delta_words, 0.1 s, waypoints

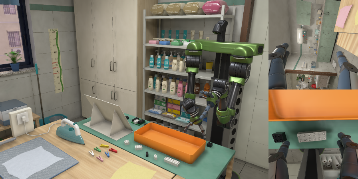R 445 785 1446, -1 100 1, -82 -1 57, 126, tips 0 -75 145, 12 73 146, -12 74 146. L 380 433 1130, -69 0 -73, 0 100 0, 126, tips 0 75 145, 12 -74 147, -12 -74 147. Base. Camera 840, 0 29 96, 100 0 0

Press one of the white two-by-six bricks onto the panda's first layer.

R right 3 down 6 near 2 tipaway 0t500500500i500500500m500499501 L right 0 tipaway 0i500500500m500500500 B500499500
